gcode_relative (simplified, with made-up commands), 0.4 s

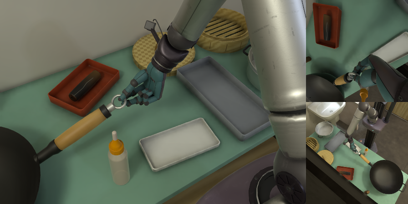R 510 93 1046, 2 94 -34, 15 -33 -93, 0, tips 14 40 123, 23 51 125, 6 54 124, -10 42 56, -22 42 51. Base. Camera 13 307 1620, 57 -36 -74, -52 -85 1

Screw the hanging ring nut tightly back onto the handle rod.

G91 G1 X-1.0 Y0.8 Z0.5 A-1.9 B24.6 C-9.1 S0.0
M100 (ring) 0.4 1.1 -1.1
